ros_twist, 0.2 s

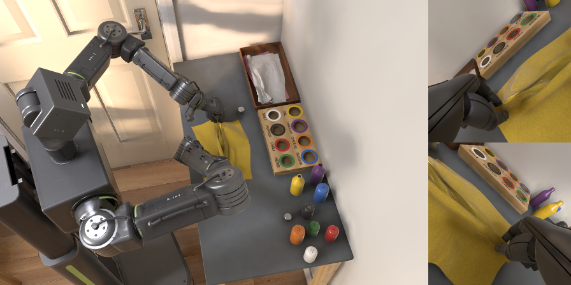R 441 -24 26, -4 1 -100, 96 -28 -4, 0, tips 15 52 100, 13 63 105, 5 40 56, -8 36 47, -18 35 43. L 515 157 48, 0 0 -100, -96 28 0, 0, tips 13 -37 103, 13 -49 104, 6 -38 53, -9 -36 47, -18 -35 43. Base. Camera 218 -659 1311, 17 50 -85, 91 -42 -6

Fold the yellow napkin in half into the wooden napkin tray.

right_twist: {linear: {x: 0.006, y: -0.005, z: 0.081}, angular: {x: -0.04, y: -0.11, z: 0.04}}
right_gripper: {position: 0.000}
right_thumb: {thumb_x: 0.000, thumb_y: 0.000, thumb_z: 0.000}
right_index: {index_x: 0.000, index_y: 0.000, index_z: 0.000}
right_middle: {middle_x: 0.000, middle_y: 0.000, middle_z: 0.000}
right_ring: {ring_x: 0.000, ring_y: 0.000, ring_z: 0.000}
right_little: {little_x: 0.000, little_y: 0.000, little_z: 0.000}
left_twist: {linear: {x: 0.003, y: -0.001, z: 0.056}, angular: {x: 0.02, y: -0.05, z: 0.03}}
left_gripper: {position: 0.000}
left_thumb: {thumb_x: 0.000, thumb_y: 0.000, thumb_z: 0.000}
left_index: {index_x: 0.000, index_y: 0.000, index_z: 0.000}
left_middle: {middle_x: 0.000, middle_y: 0.000, middle_z: 0.000}
left_ring: {ring_x: 0.000, ring_y: 0.000, ring_z: 0.000}
left_little: {little_x: 0.000, little_y: 0.000, little_z: 0.000}
cmd_vel: {linear: {x: 0.000, y: 0.000}, angular: {z: 0.00}}
